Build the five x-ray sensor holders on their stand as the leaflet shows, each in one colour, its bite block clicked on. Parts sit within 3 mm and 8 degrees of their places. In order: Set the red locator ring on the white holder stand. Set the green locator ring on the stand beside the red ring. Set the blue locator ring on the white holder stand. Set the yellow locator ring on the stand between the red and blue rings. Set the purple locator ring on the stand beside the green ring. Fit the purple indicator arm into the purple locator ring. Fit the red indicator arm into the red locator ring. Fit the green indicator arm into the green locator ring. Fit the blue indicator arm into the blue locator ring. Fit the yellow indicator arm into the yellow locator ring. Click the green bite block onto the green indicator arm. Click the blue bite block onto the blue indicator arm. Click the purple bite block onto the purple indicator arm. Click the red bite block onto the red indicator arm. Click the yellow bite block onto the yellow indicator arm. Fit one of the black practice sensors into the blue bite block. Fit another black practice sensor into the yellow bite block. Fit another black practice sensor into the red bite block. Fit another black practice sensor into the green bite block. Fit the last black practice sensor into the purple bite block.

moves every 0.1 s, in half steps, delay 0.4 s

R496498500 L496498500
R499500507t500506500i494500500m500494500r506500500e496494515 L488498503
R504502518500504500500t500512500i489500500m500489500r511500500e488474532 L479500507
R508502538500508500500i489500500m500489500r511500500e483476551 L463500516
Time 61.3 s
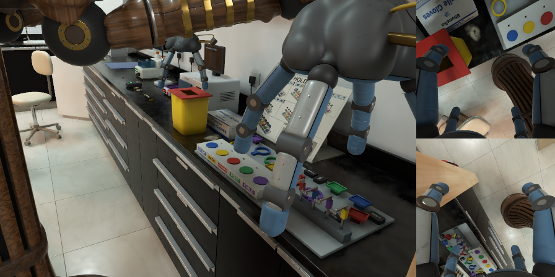C522 R535539320500600500425500566195t500390679i609500679m500609679r391500679e546489421 L480561534500600500575500434196t500610679i610500679m500390679r390500679e387480582

R514504557500510500500t500509500i489500500m500489500r511500500e485502564 L448498525
R520510574500516500500t500506500i489500500m500489500r511500500e484524577 L430498534
R528514586500522500500t500505500i489500500m500489500r511500500e479534590 L417498539
R529514594500526500500t500505500i489500500m500489500r511500500e465510599 L409498541
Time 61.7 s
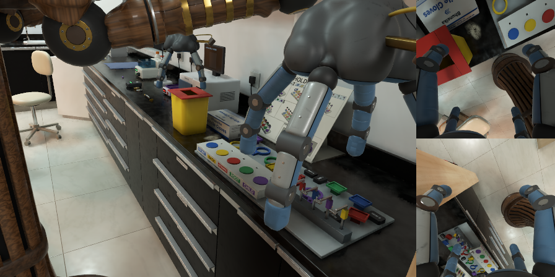C522 R537540324500600500427500568179t500401679i599500679m500599679r401500679e544484426 L476561536500600500575500434196t500610679i610500679m500390679r390500679e383480583

R530514596500528500500t500507500i489500500m500489500r511500500e455498601 L407498542
R530514596502530499500t500508500i489500500m500489500r511500500e456514594 L405498542
R530516596502532499500t500508500i489500500m500489500r511500500 L405498542
R531516594502534499500t500508500i489500500m500489500r511500500e454528584 L407498542
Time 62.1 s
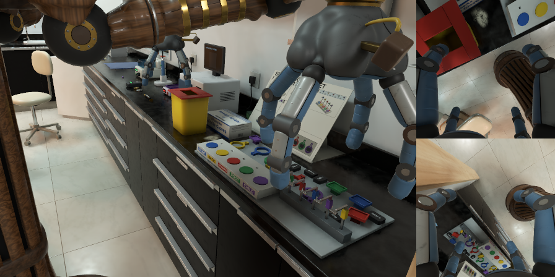C522 R543543343500600500439500579159t500408679i587500679m500587679r413500679e539488445 L459561544500600500575500434196t500610679i610500679m500390679r390500679e364479588

R531514594502536499500t500509500i489500500m500489500r511500500e444498580 L408500543
R530514592502536499500t500509500i488500500m500488500r512500500e443498574 L409500543
R528512593502536499500t500509500i488500500m500488500r512500500e447518567 L410498540
R529514590500536500500t500509500i488500500m500488500r512500500 L423498534
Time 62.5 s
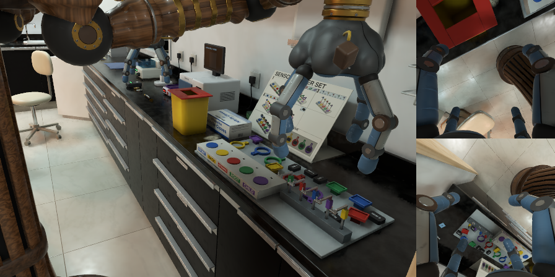C522 R551547365500600500461500592137t500418679i574500679m500574679r426500679e529493464 L439561554501600500575500434196t500610679i610500679m500390679r390500679e341479589

R529514590502534499500t500511500i488500500m500487500r513500500 L440500527
R532516591502534499500t500512500i487500500m500487500r513500500e445504553 L457500517
R534516592502536499500t500512500i487500500m500487500r513500500e442486548 L474498510
R533516593502536499500t500513500i487500500m500487500r513500500 L486498504
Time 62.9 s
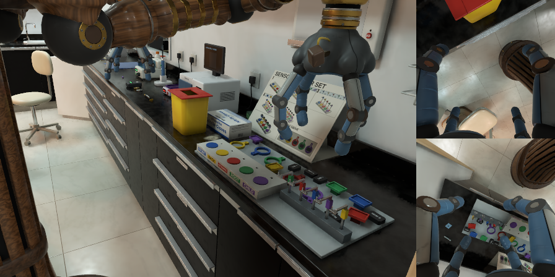C522 R558550386500600499488501599112t500429679i560500679m500560679r440500679e518496479 L420561563501600500575499434196t500610679i610500679m500390679r390500679e318481585

R533516593502534499500t500513500i494500500m500494500r506500500
R533516595502532499500t500513499i494500499m500494499r506500499
R533516595502530499500t500513499i496500499 L501498497
R530516592502528499500t500504498i491500497m500491497r509500497
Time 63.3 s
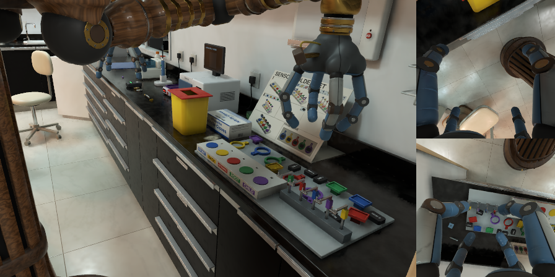C522 R566554409500600500519501598078t500446679i544500679m500544679r456500679e506496490 L413561566500600500575500434196t500610679i610500679m500390679r390500679e311481583

R531514589502524499500t500511496i478500492m500478492r522500492
R528512577502518499500t500503501i500500501m500500501r500500501
R521510561502514499500t500507499i494500498m500494498r506500498
R514508542502508499500t500513495i488500494m500488494r512500494
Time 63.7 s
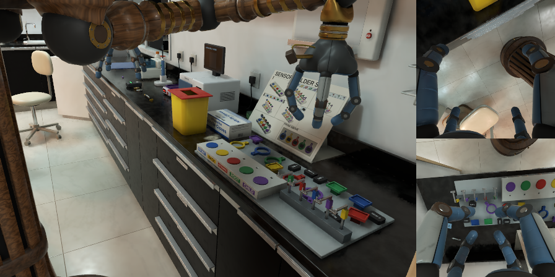C522 R573558431500600499541501591059t500458678i537500678m500537678r463500678e497502497 L413561566500600500575500434196t500610679i610500679m500390679r390500679e311481583

R511504524502504499500t500498501i507500502m500507502r493500502
R507502510
hold
hold
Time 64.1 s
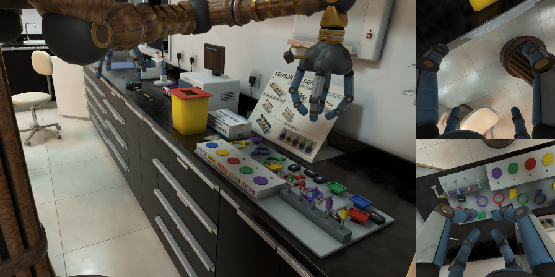C522 R578560444499600499549501587034t500470674i524500673m500524673r476500673e492504500 L413561566500600500575500434196t500610679i610500679m500390679r390500679e311481583

hold
hold
hold
hold
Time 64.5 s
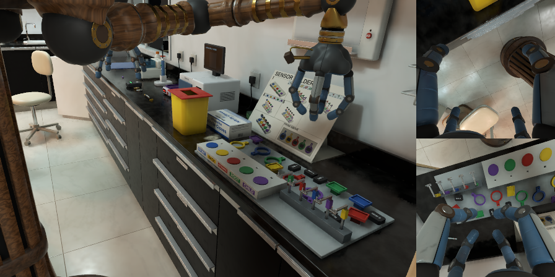C522 R578560445500600500550500587057t500461679i538500678m500538678r462500678e492504500 L413561566500600500575500434196t500610679i610500679m500390679r390500679e311481583

R499498494 L500496496
hold
L500498496
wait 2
B499499502
B494494512
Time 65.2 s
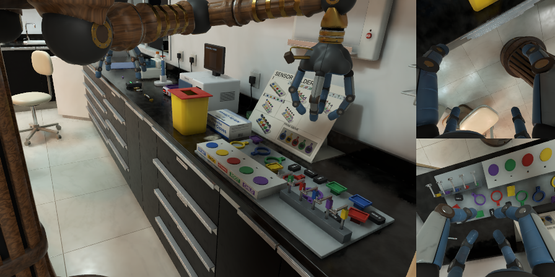C522 R578560444500600500550500587058t500461679i538500679m500538679r462500679e492504500 L413561566500600500575500434196t500610679i610500679m500390679r390500679e311481583

B485486528
B477478545
B471472555
B470470558
B472472554
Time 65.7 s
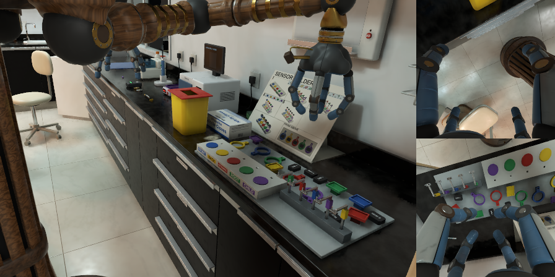C522 R578561450500600500546500589058t500461679i538500679m500538679r462500679e489503500 L408562564500600499578500437196t500610679i610500679m500390679r390500679e305481576

B478478544
B486486529
hold
hold
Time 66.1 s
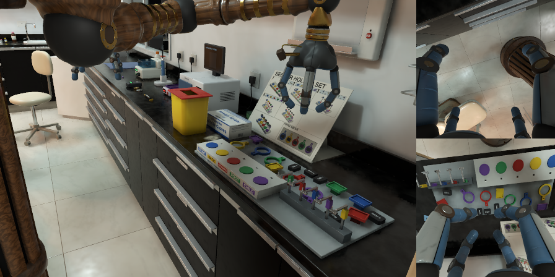C522 R573560462500600500532500595058t500461679i539500679m500539679r462500679e477503500 L387560549500600500586500450196t500610679i610500679m500390679r390500679e282481543

hold
hold
R498496490502502499500
hold
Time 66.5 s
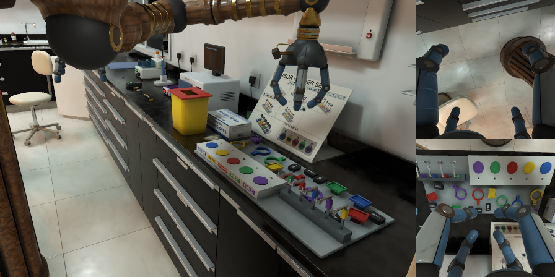C522 R571561469500600500525500597058t500461679i539500679m500539679r462500679e473504500 L381561544500600500590500456196t500610679i610500679m500390679r390500679e277481534

hold
hold
hold
hold
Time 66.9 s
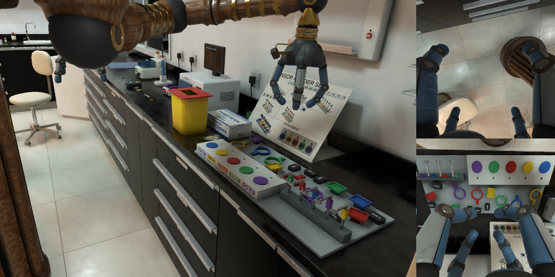C522 R571560469500600500526500597058t500461679i539500679m500539679r462500679e473503500 L380561544500600500590500456196t500610679i610500679m500390679r390500679e276481533

R501502493
R501508488
R502530486
R503552483
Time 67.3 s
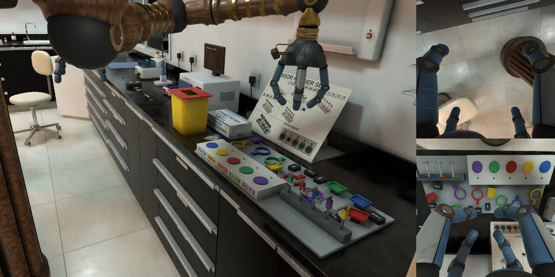C522 R571561469500600500526500597058t500461679i539500679m500539679r462500679e473504500 L380561544500600500590500456196t500610679i610500679m500390679r390500679e277481533

R504572480
R505588478
R505596478
R505596478
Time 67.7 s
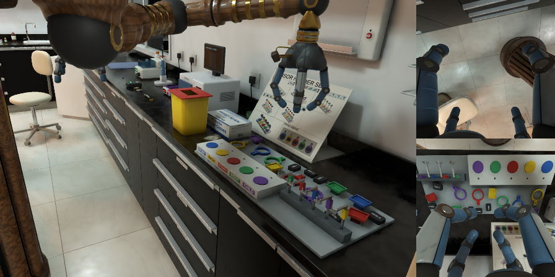C522 R571567467500600500526500597058t500461679i539500679m500539679r462500679e474507500 L380561544500600500590500456196t500610679i610500679m500390679r390500679e276481533

R504594479e508558494
R502588479e506560493
R503574481
R502556484
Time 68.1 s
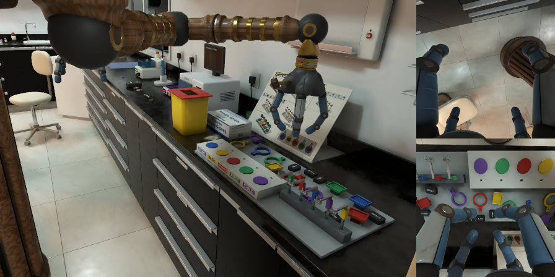C522 R572588463500600500526500597058t500461679i539500679m500539679r462500679e476518500 L380561544500600500590500456196t500610679i610500679m500390679r390500679e276481533

R503534488
R502520490
hold
hold
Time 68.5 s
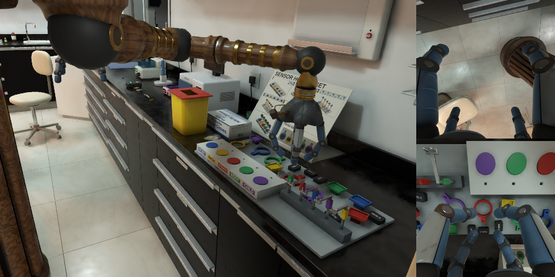C522 R573605459500600500526500597058t500461679i539500679m500539679r462500679e477528498 L380561544500600500590500456196t500610679i610500679m500390679r390500679e276481533

hold
hold
R499510498
R499520498
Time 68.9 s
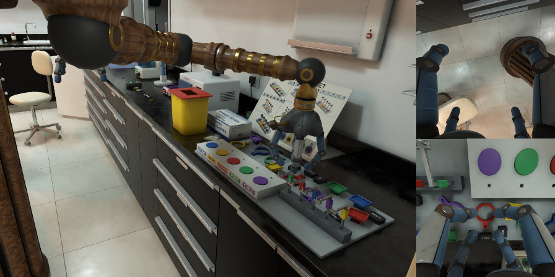C522 R573607458500600500526500597058t500461679i539500679m500539679r462500679e478529498 L380561544500600500590500456196t500610679i610500679m500390679r390500679e277481533

R501532497
R500538496
R498534496
R499526498
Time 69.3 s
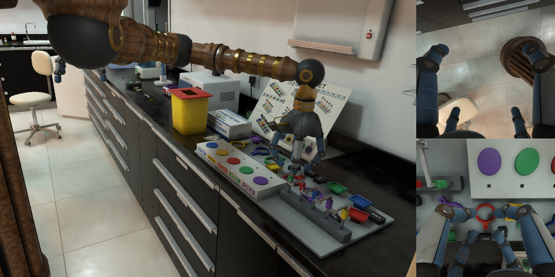C522 R573610458500600500526500597058t500461679i539500679m500539679r462500679e478530498 L380561544500600500590500456196t500610679i610500679m500390679r390500679e277481533

R501516497
R501508497t500503500i498500500m500498500r502500500
R499504498t500505500i496500500m500496500r504500500
R499504498
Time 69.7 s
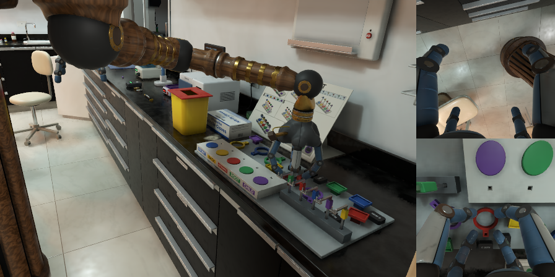C522 R573617458500600500526500597058t500461679i539500679m500539679r462500679e478534497 L380561544500600500590500456196t500610679i610500679m500390679r390500679e277481533

Rt500505500i496500500m500495500r505500500
Rt500501500i499500500m500499500r501500500
Rt500505498i493500497m500493497r507500497
Rt500507497i490500496m500490496r510500496
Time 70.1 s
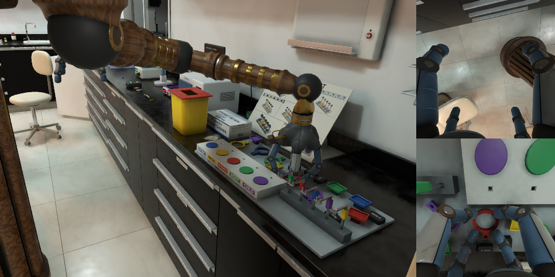C522 R573618458500600500526500597051t500465679i536500679m500536679r464500679e478535497 L380561544500600500590500456196t500610679i610500679m500390679r390500679e277481533

Rt500507497i490500496m500490496r510500496
Rt500505498i490500496m500490496r510500496
Rt500505498i489500496m500489496r511500496
R498500496t500506497i488500495m500488495r512500495
R498496496t500507497i486500495m500487495r513500495
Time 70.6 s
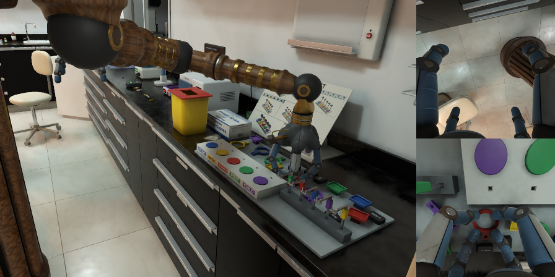C522 R573618458500600500526500597043t500470677i533500678m500533678r467500678e478535497 L380561544500600500590500456196t500610679i610500679m500390679r390500679e277481533

R501488497t500508497i485501494m500486494r515501494
R499478498t500509496i484501493m500485493r516501493
R490464502t500510496i483501493m500484493r517501493
R477452508e474486510
R454450514e452484515
R433456521
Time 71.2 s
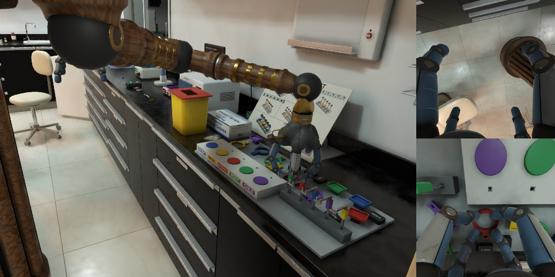C522 R573616458500600500526500597043t500470678i533499678m500532678r467499678e478533497 L380561544500600500590500456196t500610679i610500679m500390679r390500679e277481533

R421464529
R414470532
R411478531
R411486531499498503500
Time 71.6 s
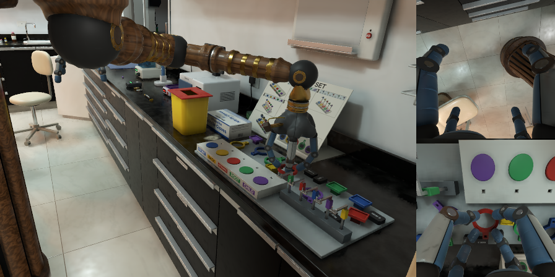C522 R563606462500600501526499597043t500470678i533499679m500532678r467499678e467528501 L380561544500600500590500456196t500610679i610500679m500390679r390500679e277481533

R413494530e403500499
R421502529
R435512522
R455518516
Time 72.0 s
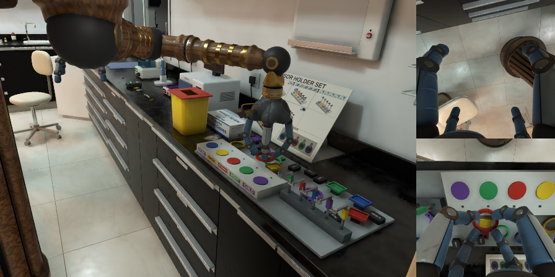C522 R544601469501600500526499597043t500470678i533500679m500532678r467499678e446524503 L380561544500600500590500456196t500610679i610500679m500390679r390500679e277481534

R475516507
R487514501
R496508500
hold
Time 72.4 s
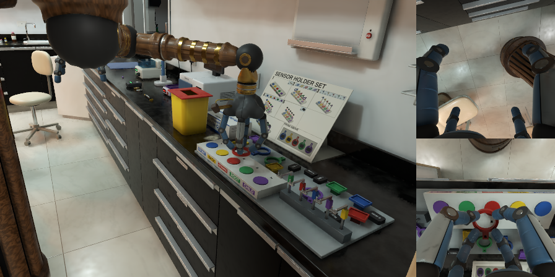C522 R530602474500600500525500597043t500470678i533500679m500532678r467499678e429525502 L380561544500600500590500456196t500610679i610500679m500390679r390500679e277481534

R499498498
hold
hold
hold
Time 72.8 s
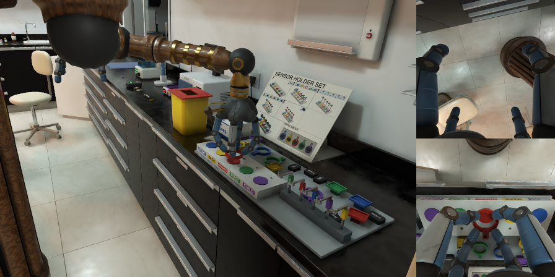C522 R527605475500600500525500597043t500470678i533500679m500532678r467499678e428526501 L380561544500600500590500456196t500610679i610500679m500390679r390500679e277481534

R502510499
R502520499
R501526497500502500500
R500524496
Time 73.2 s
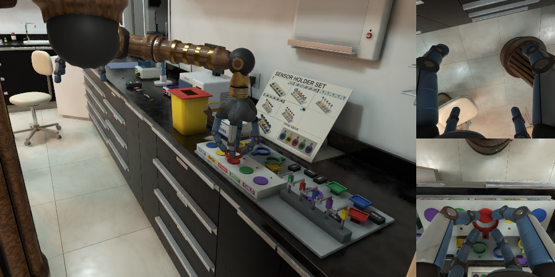C522 R527605476500600500525500597043t500470678i533500679m500532678r467499678e427526501 L380561544500600500590500456196t500610679i610500679m500390679r390500679e277481534

R501516497
R501508497
Rt500505497i489500495m500489495r511500495
R501498497t500497499i498501498m500499498r501500498
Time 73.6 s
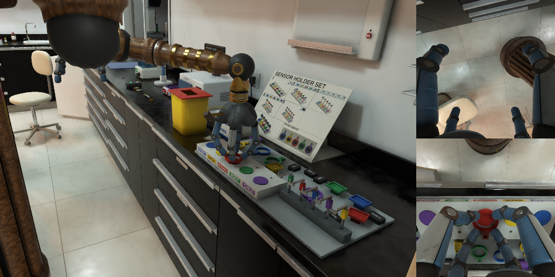C522 R527610476500600500526500597043t500470678i533500679m500532678r467499678e428528501 L380561544500600500590500456196t500610679i610500679m500390679r390500679e277481534

Rt500491501i505501500m500506500r494501500
Rt500491502i507501501m500508501r493501501
Ri507500501r493501501
Ri504500501m500504501r497500501
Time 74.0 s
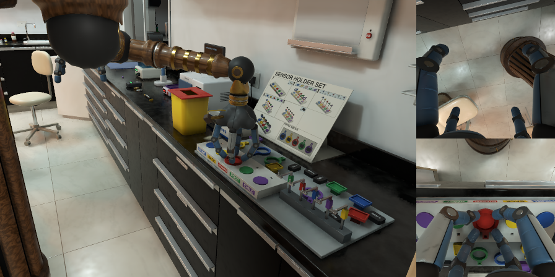C522 R527610476500600500526500597044t500469677i533499678m500532678r467499678e428529501 L380561544500600500590500456196t500610679i610500679m500390679r390500679e277481534

R501498497t500500499i501500500m500501500
R501490497i499500500m500499500r501500500
R504480498m500499500
R519480503
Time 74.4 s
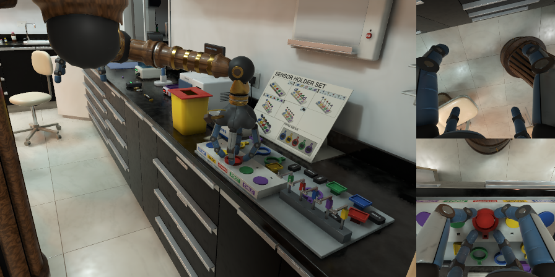C522 R527610476500600500526500597059t500461679i540500679m500540679r460500679e428528501 L380561544500600500590500456196t500610679i610500679m500390679r390500679e277481534

R535486511500504500500
R555492519500508500500e544504506
R570496525500510500500
R583500529502510499500
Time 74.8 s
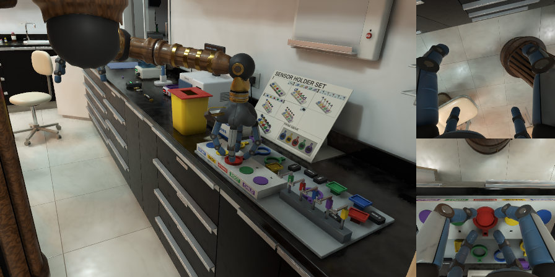C522 R529607476500600500526500597058t500461678i539500679m500539679r461500679e429527501 L380561544500600500590500456196t500610679i610500679m500390679r390500679e277481534

R586502530502512499500
R581504530502512499500
R574502528501512497500
R560502521501508497500
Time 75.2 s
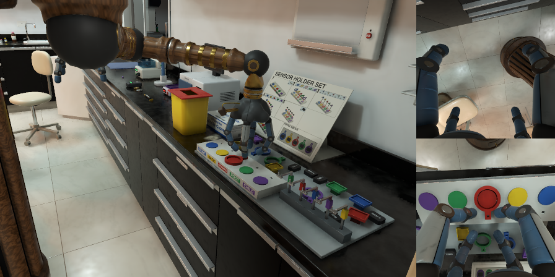C522 R544606482500600500533500595058t500461678i539500679m500539679r461500679e443526503 L380561544500600500590500456196t500610679i610500679m500390679r390500679e277481534

R546502515501506497500
R530500508
R518498505
R510498502
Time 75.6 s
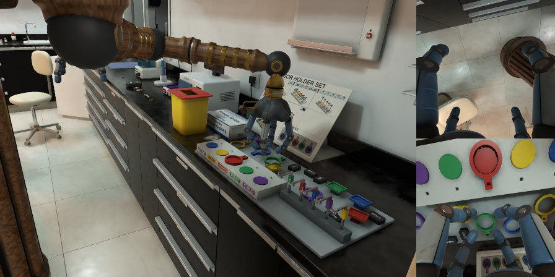C522 R560607489500600499540501591058t500461678i539500679m500539679r461500679e457526502 L380561544500600500590500456196t500610679i610500679m500390679r390500679e276481533

R504500498
hold
hold
R500508496
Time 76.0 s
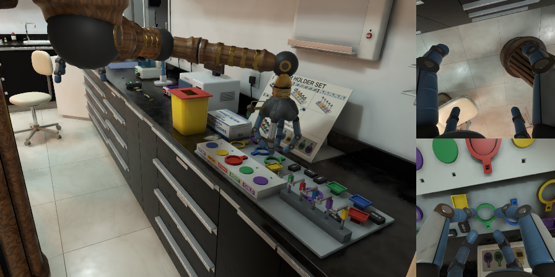C522 R565607490500600499542500591058t500461678i539500679m500539679r461500679e461526502 L380561544500600500590500456196t500610679i610500679m500390679r390500679e276481533

R500520496
R501532497
R501538497501502502500
R501534497e506524495
